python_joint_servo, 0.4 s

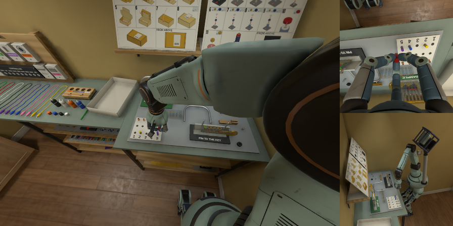R joints -43 13 110 -7 51 -8, 317 297 173, 1 1 -100, 58 82 2, 7, tips 0 -11 146, 10 6 145, -10 6 146. Torso joints 274. Base. Camera 46 217 665, 60 6 -80, 10 -100 0
arm.servo_j([-0.751, 0.226, 1.919, -0.121, 0.884, -0.132])
arm.gripper.move(0.007)
arm.move_thumb(0.000, -0.011, 0.146)
arm.move_index(0.010, 0.006, 0.145)
arm.move_middle(-0.010, 0.006, 0.146)
torso.move(0.274)
base.move(0.000, 0.000, 0.000)

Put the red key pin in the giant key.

arm.servo_j([-0.519, 0.016, 2.099, -0.091, 0.902, -0.490])
arm.gripper.move(0.000)
arm.move_thumb(0.000, 0.000, 0.140)
arm.move_index(-0.002, -0.001, 0.138)
arm.move_middle(0.003, -0.002, 0.138)
